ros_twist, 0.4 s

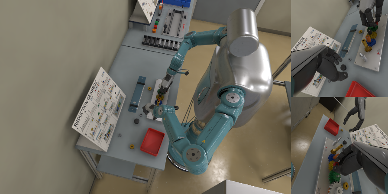R 339 -14 102, 0 0 -100, 45 89 0, 10, tips 15 31 124, 21 58 126, 4 54 125. L 391 213 140, 0 0 -100, -82 57 0, 40, tips 15 -19 124, 21 -75 125, 4 -74 125. Base. Camera 342 798 1180, 9 -56 -82, -97 -23 5

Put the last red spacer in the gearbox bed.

right_twist: {linear: {x: 0.058, y: -0.062, z: 0.010}, angular: {x: 0.01, y: 0.01, z: -0.51}}
right_gripper: {position: 0.000}
right_thumb: {thumb_x: 0.000, thumb_y: 0.000, thumb_z: 0.000}
right_index: {index_x: 0.000, index_y: 0.000, index_z: 0.000}
right_middle: {middle_x: 0.000, middle_y: 0.000, middle_z: 0.000}
left_twist: {linear: {x: 0.000, y: 0.000, z: 0.000}, angular: {x: 0.00, y: 0.00, z: 0.00}}
left_gripper: {position: 0.040}
left_thumb: {thumb_x: 0.000, thumb_y: 0.000, thumb_z: 0.000}
left_index: {index_x: 0.000, index_y: 0.000, index_z: 0.000}
left_middle: {middle_x: 0.000, middle_y: 0.000, middle_z: 0.000}
cmd_vel: {linear: {x: 0.000, y: 0.000}, angular: {z: 0.000}}
